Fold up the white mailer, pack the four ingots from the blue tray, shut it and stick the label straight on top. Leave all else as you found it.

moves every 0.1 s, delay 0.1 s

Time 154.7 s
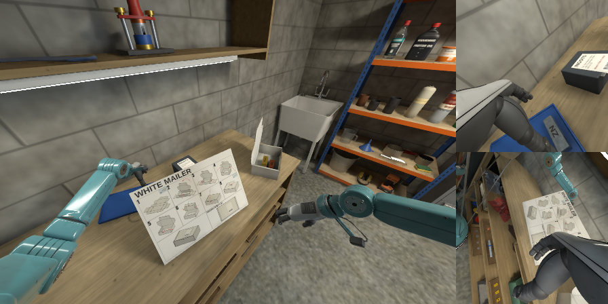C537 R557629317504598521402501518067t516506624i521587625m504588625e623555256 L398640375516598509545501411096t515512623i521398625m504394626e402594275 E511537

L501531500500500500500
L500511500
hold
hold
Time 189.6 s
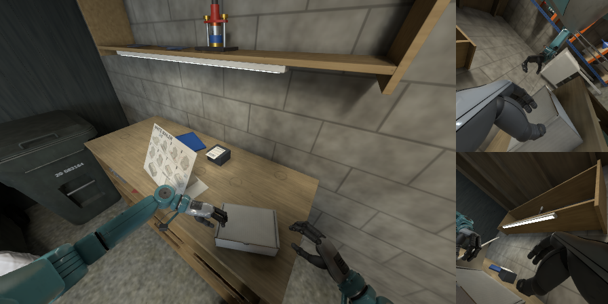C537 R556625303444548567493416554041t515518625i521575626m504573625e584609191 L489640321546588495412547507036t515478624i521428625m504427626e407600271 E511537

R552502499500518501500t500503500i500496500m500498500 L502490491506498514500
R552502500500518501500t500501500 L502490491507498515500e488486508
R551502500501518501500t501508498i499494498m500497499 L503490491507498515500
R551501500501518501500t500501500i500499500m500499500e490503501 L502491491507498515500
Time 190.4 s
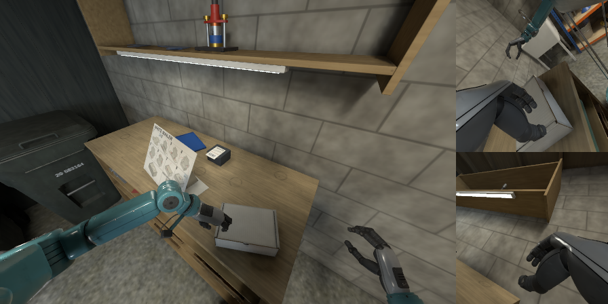C537 R601626303483545587522415548031t515524624i521570625m504570626e575610188 L490633314507599515400506505037t515479625i521427625m504427626e400593276 E511537

R551501500501518501500e496506515
R543501500501515501500
R524501500500508500500
hold
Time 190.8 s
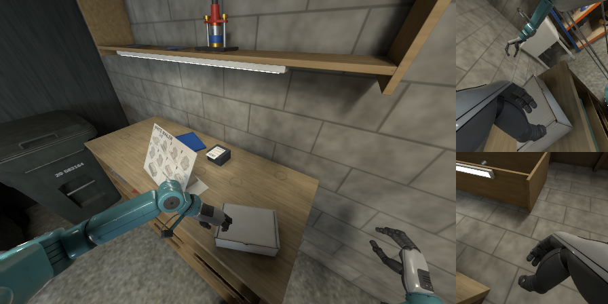C537 R621627303503545589533415541031t515524624i521570625m504570625e574613194 L489633314506599515400505506037t515479625i521427625m504427626e401593277 E512537

R500499500500501500500
L500500499
hold
B501502501
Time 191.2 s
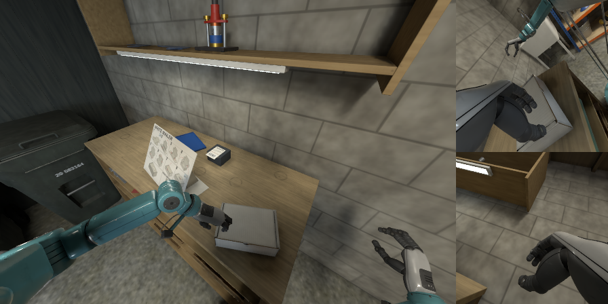C537 R622627303504545589534415541031t515524624i521570625m504570625e573613194 L490633314506599515400506506037t515479625i521427625m504427626e401593276 E512537

B505509505
B511520511
B517531517
R497500503 B522541523
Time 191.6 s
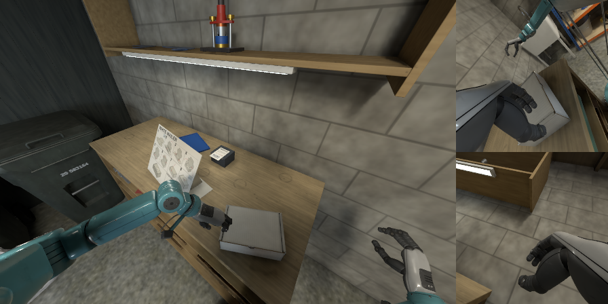C537 R622627304504545589534415541031t515524624i521570625m504570625e574613193 L489633314506599515400505506037t515479625i521427625m504427626e402593276 E511537

B526548527
B528552529
B528554529
B527552528
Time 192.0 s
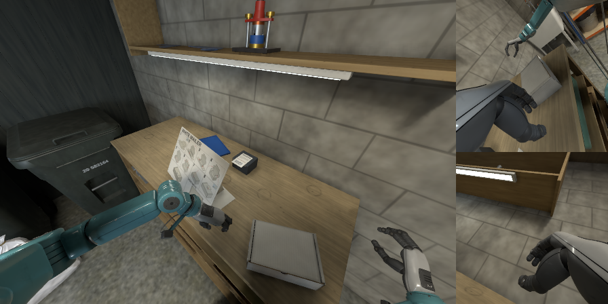C537 R622627304504545589534415541031t515524624i521570625m504570625e575613191 L489633314506599515400505506037t515479625i521427625m504427626e404593275 E511537

B525548526
B522541523
B517532519
B512522513
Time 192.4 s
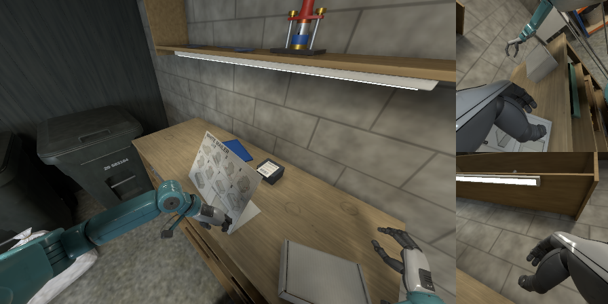C537 R622627303504545589533415541031t515524624i521570625m504570625e575613192 L490633314507599515400506506037t515479625i521427625m504427626e403593275 E512537

B506510506
B504505503
B509510506
L500500501 B517521513
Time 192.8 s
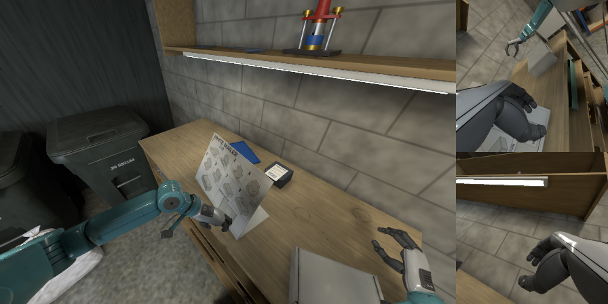C537 R622627304504545589534415541031t515524624i521570625m504570625e573613195 L489633315506599515400505506037t515479625i521427625m504427626e401593277 E511537

B526532520
B533540525
B537544527
B538546529
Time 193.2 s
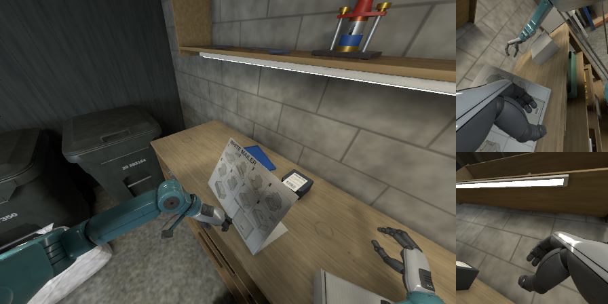C537 R622627304504545589534415541031t515524624i521570625m504570625e575613191 L490633314506599515400505506037t515479625i521427625m504427626e403593275 E511537

B538547529
B536545528
B532540525
B526532521
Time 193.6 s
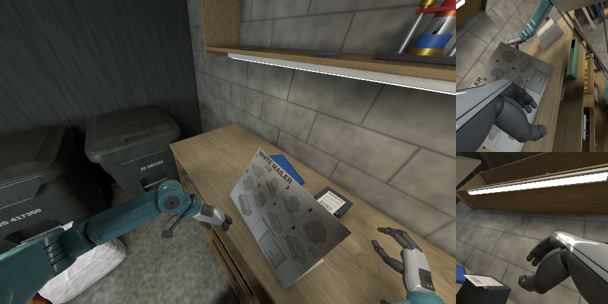C537 R622627303504545589533415541031t515524624i521570625m504570625e575613191 L490633314506599515400506506037t515479625i521427625m504427626e404593275 E512537

B520523515
B512514509
hold
hold
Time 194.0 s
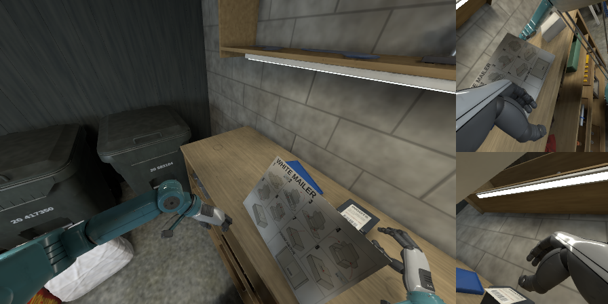C538 R622627303504545589534415541031t515524624i521570625m504570625e574613194 L490633314507599514400506506037t515479625i521427625m504427626e402593276 E512537

hold
hold
hold
hold
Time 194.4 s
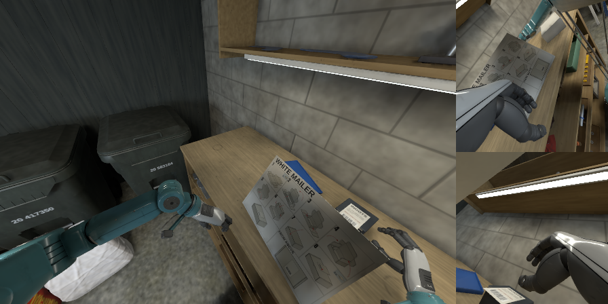C537 R622627304504545589534415541031t515524624i521570625m504570625e573613194 L490633314506599515400506506037t515479625i521427625m504427626e401593276 E511537

hold
R494516512t500501500i500499500m500499500
R488533525500499500500t500502500i500498500
R486539530t500507499i500495499m500498500
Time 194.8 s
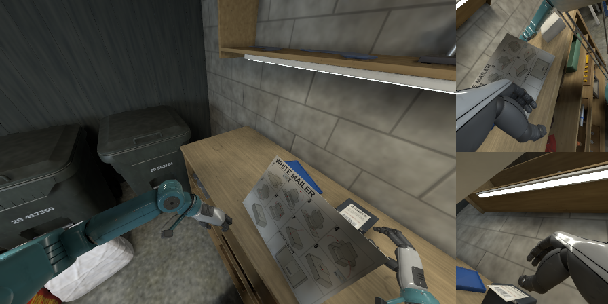C537 R620632307504545589533415541031t515524624i521569625m504570625e572614197 L490633315506599515400505506037t515479625i521427625m504427626e401593277 E511537

R490536527t500502500i500499500m500499500
R497527523t500506499i500496499m500498499
R504519520499499500500t500498500i500501500m500499500e511499526
R508512519e515498522
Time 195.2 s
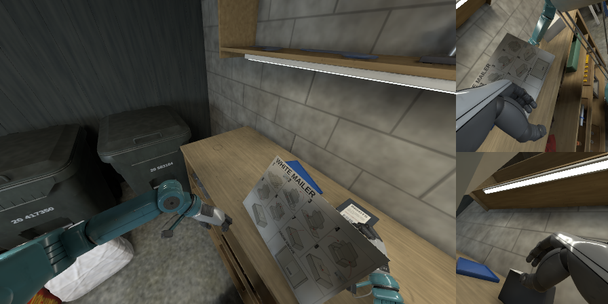C537 R617645318503544590533415541023t515529624i521566625m504568625e569617214 L490633314506599515400505506037t515479625i521427625m504427626e401593277 E511537

R509506520i500502501e513497522
R509503521e511496522
R509502519e511495521
R506501512e507497513
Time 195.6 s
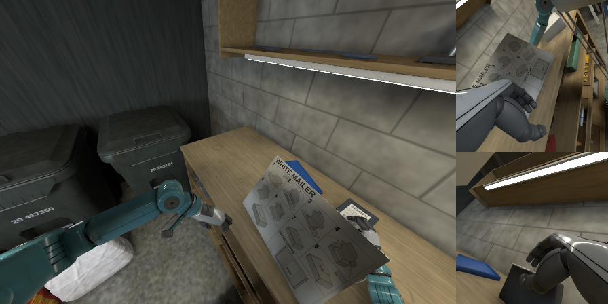C537 R621648327502545589533415542026t515526624i521568626m504568625e574615224 L490633314506599515400506506037t515479625i521427625m504427626e401593277 E511537

hold
hold
hold
Rt500502500i500496499m500498500
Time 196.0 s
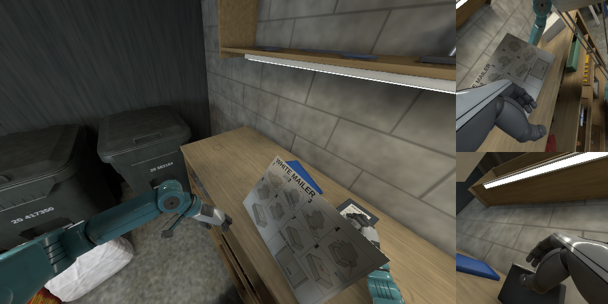C537 R622648329502545589533415542027t515526624i521568626m504568625e576615227 L490633314506599515400506506037t515479625i521427625m504427626e401593277 E511537

Rt500504500i500494499m500495500
Ri500495500
Rt500503500i500497500m500495500
Rt500503500i500496500m500495500
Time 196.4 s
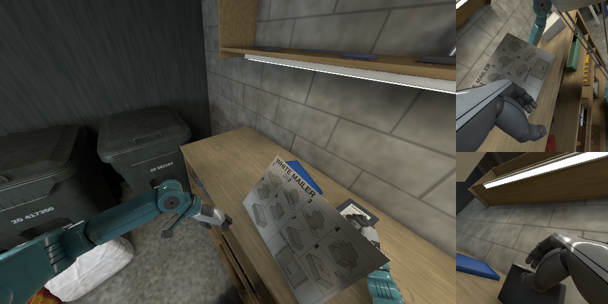C537 R622648329502545589533415542018t515530624i521562625m504563625e576615227 L490633314506599515400506506037t515479625i521427625m504427626e401593277 E511537

Ri500496500m500495500
Rt500503500i500496500m500495500
Rt500503500i500496500m500498500
Rt500503500i500496500m500500499
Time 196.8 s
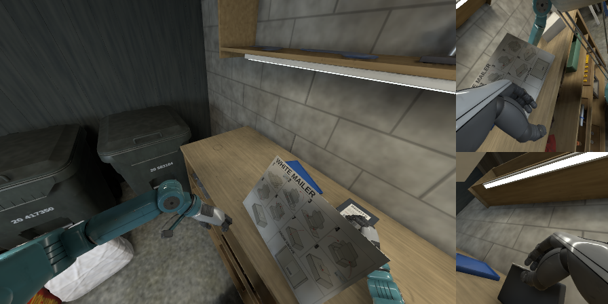C537 R622648329502545589533415542011t516532624i521558625m504558626e576615227 L490633314506599515400506506037t515479625i521427625m504427626e401593277 E511537

Rt500503500i500496500m500501499
Rt500503500i500495500
Rt499503500i500495500
Rt499503500
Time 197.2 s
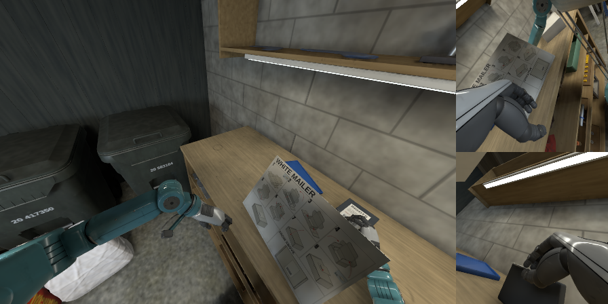C537 R622648329502545589533415542005t516536624i521553626m504560625e576615227 L490633314506599515400506506037t515479625i521427625m504427626e401593276 E511537

Rt500504499i499496499m500499500
Rt502514495i499490495m500496498
Rt503524489i498483491m500492496
Rt503525488i498481490m500492496
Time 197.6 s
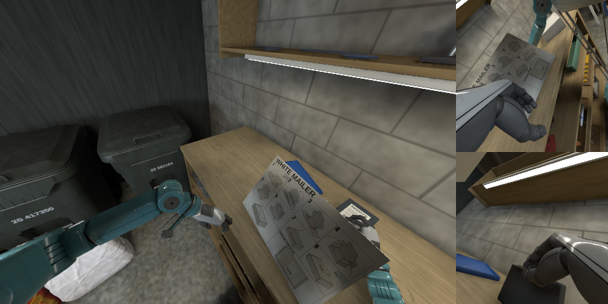C537 R622647329502545589533415542000t516540623i521552625m504558624e576615227 L490633314506599515400506506037t515479625i521427625m504427626e401593277 E511537

Rt503523489i497480490m500492497
hold
hold
hold
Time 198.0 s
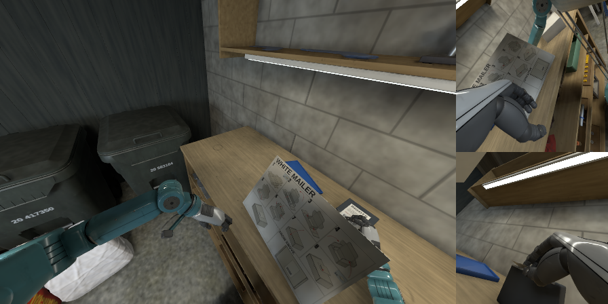C537 R622647329503544590533415541000t516541622i522551625m504556624e576615227 L490633314506599515400506506037t515479625i521427625m504427626e401593277 E511537

R500494500m501494497
R500484500
R500476500
R499473499m500498499
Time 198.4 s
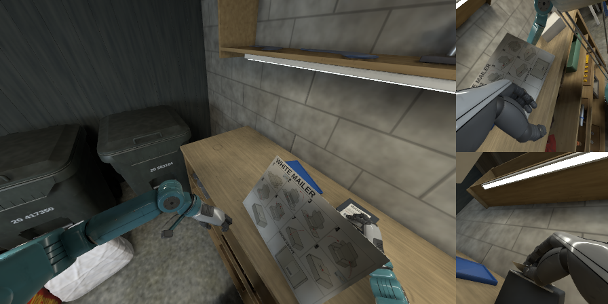C537 R622643329502545589533415542000t516542622i522550625m504554623e575615225 L489633314506599515400506506037t515479625i521427625m504427626e401593276 E511537

R500466500t502515494i498485493m500498500
R500459500t502513495i498486493m500498499e511498478
R499456500t503514495i499485493m500497499e517496477
R499458500t505517493i501483492m500496498e519494481
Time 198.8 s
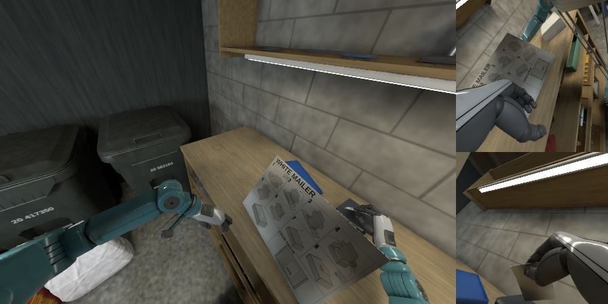C537 R622627329503546589533416542000t513542622i518551625m504555624e577615217 L490633314506599515400506506037t515479625i521427625m504427626e401593276 E511537

R500473500t506520491i502481491m500495498e513496489
Rt506521490i502480490e505499496
Rt505519492i500481491
Rt504514495i499485494m500496499
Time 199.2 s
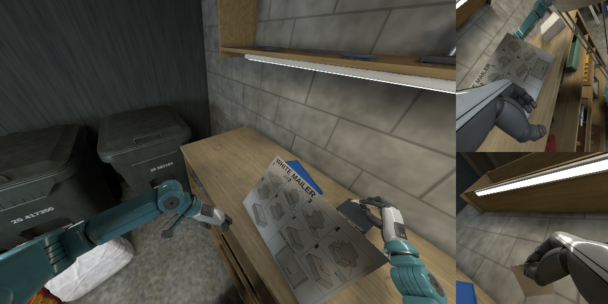C537 R622618329502545589533415542000t514542622i521550625m504555624e583613212 L490633314506599515400506506037t515479625i521427625m504427626e401593276 E511537

R500500500
Ri500484493
Rm500498499 B498498498
B493493492
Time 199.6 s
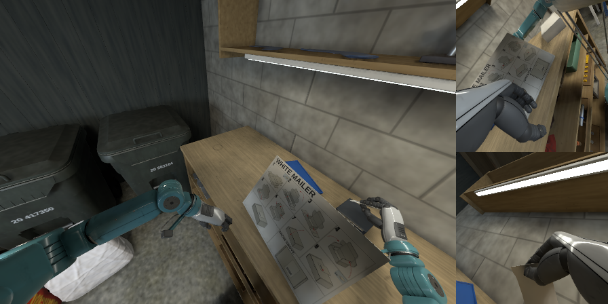C537 R622618329502545589533415542000t514541623i519550625m504554624e583614212 L490633314506599515400506506037t515479625i521427625m504427626e401593276 E511537

B486485484
B479477476
B473471469
B467466463
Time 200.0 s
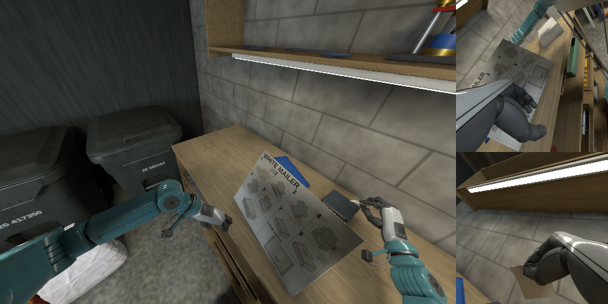C537 R622618328502545589533415542000t514541623i520550625m504555624e582614214 L490633314506599515400506506037t515479625i521427625m504427626e399593277 E512537

B462461457
B458457453
B456455450
B454454448
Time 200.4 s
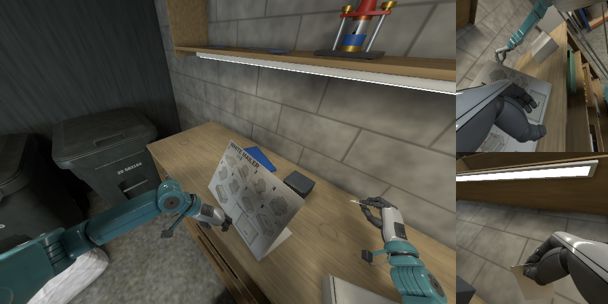C537 R622618329502545589533415542000t514541623i520550625m504555624e581614216 L490633314506599515400505506037t515479625i521427625m504427626e397593277 E512537

B454454448
B455455450
B458457452
B461460456
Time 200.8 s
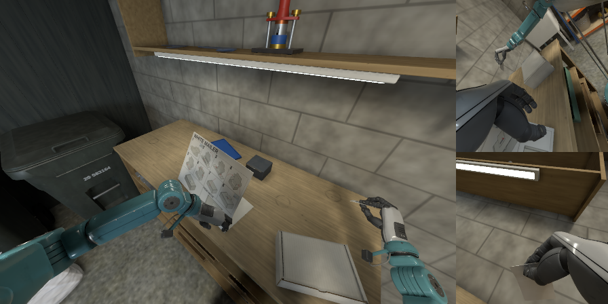C537 R622618329502545589533415542000t514541623i520550625m504555624e581614216 L489633314506599515400505506037t515479625i521427625m504427626e397593278 E511537

B466465461
B471470467
B477476473
B484483481
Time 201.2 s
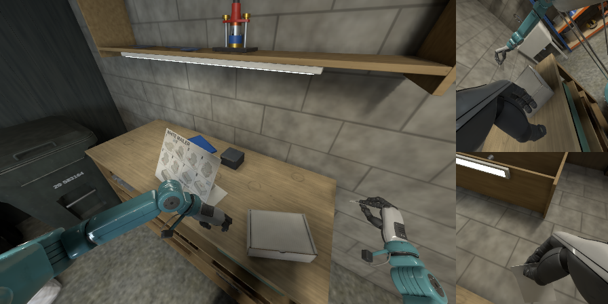C537 R621618329502545589533415542000t514541623i520550625m504555624e582614215 L489633315506599515400505506037t515479625i521427625m504427626e399593277 E511537

B491491489
hold
hold
hold
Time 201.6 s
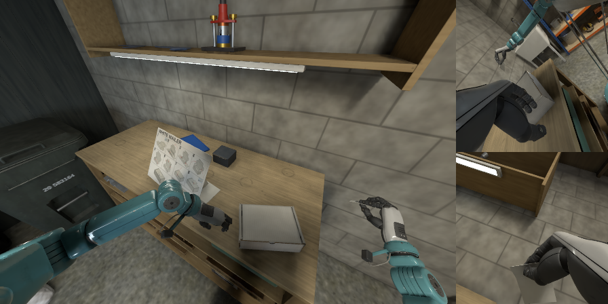C537 R622618329502545589533415542000t514541623i520550625m504555624e583614212 L490633314506599515400505506037t515479625i521427625m504427626e401593277 E511537

Rt505515494m501497498
hold
hold
hold
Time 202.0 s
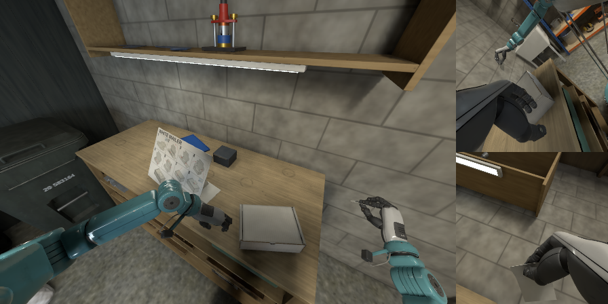C537 R622618329502545589533415542000t515541623i520550625m505555624e583614212 L490633314506599515400506506037t515479625i521427625m504427626e401593277 E511537

R480501499500494504500 L507500506
R460501498500489508500 L514500511500500501500
R452502498500487510500t505516493i499484492m500496498 L517501513
R452502499500486510500t506519492i499482491m500495498 L517501513501500501500
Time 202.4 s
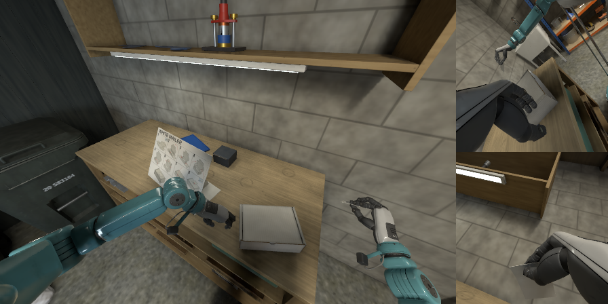C537 R610618328490545589535418545000t515541623i520550625m505555624e583613209 L493633317506599515400505506037t515479625i521427625m504427626e404593279 E511537

R452502499500485510500t506522490i498481490m500494497 L517501513501500501500
R452502499499485511500t506523489i497480489 L517501513501500501500
R452501499499486511500 L517501513501500501500
R452502499500486510500t505520491i497482491 L517500513501500501500
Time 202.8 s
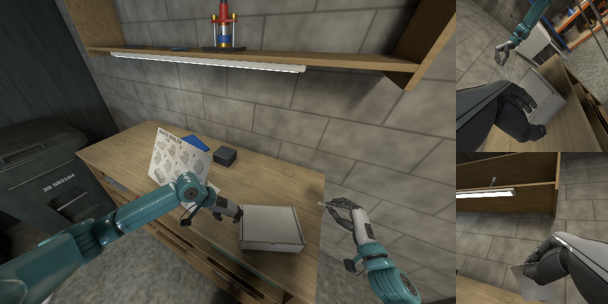C537 R589619327465542584537424554000t515542623i522549625m505555624e584613205 L500634323504599516400503506037t515479625i521427625m504427626e412595284 E511537

R452502499500486510500t505518492i497483491m500495497 L516500513
R452502499500486510500t505514494i498486493m500496498 L516500514501500501500
R452502499500486510500 L517501513
R452503500500486510500i498485493 L517501513501500501500
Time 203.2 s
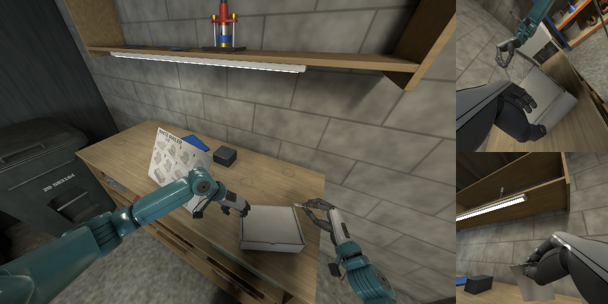C537 R567620326443535574536429561000t515542623i519550625m505555624e582613206 L507634329502599516400502506037t515479625i521427625m504427626e421595288 E512537

R451503500500486510500i501484493m500497499 L517500513
R454502500500487509500 L516500512500500501500
R472501500500491506500 L510500508
R491501499i496487494
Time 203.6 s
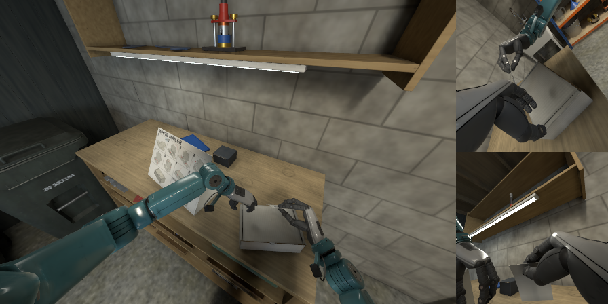C537 R547620326426526562533434568000t517541623i524549625m505555624e577615210 L514634334501599517400500506037t515479625i521427625m504427626e429594292 E511537

R499500499m500496498 L500500500501500500500
hold
Rt502515494
hold
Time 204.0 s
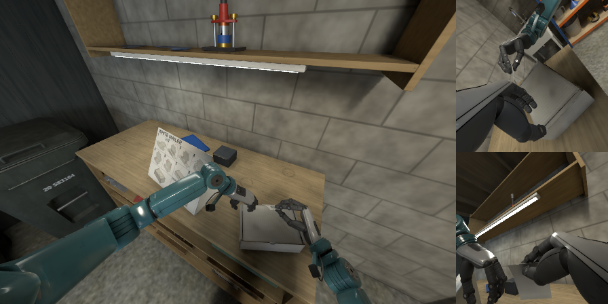C537 R546621325425526561533435568000t518540623i526548625m505555624e577615211 L514634334501598517400500506037t515479625i521427625m504427626e430593292 E511537

hold
hold
R500500501
hold
Ri493487493
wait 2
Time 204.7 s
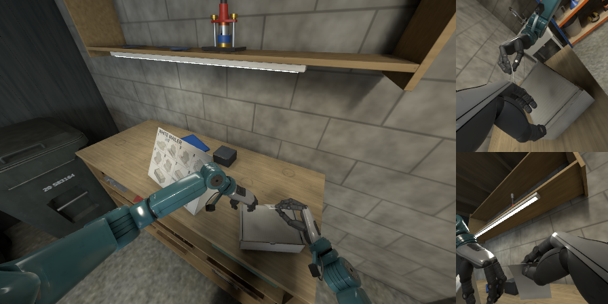C537 R546621326425526561532435568000t517541623i525548625m505555624e577615211 L514634334501598517400500506037t515479625i521427625m504427626e430593292 E511537

R501511500498503497500
R502520500496505495500
R502516499497504496500
hold
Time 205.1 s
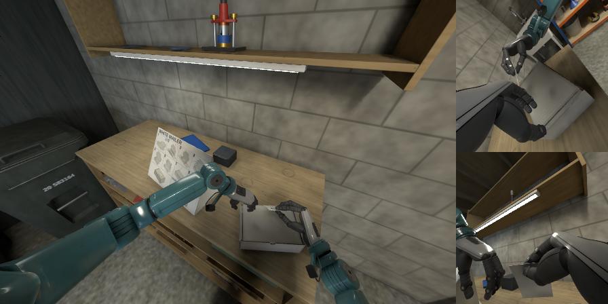C537 R546625326428530563533435569000t516541623i521549625m504555624e575615210 L514634334501598517400500506037t515479625i521427625m504427626e430593292 E511537

hold
hold
Rt505515495i498485493
hold
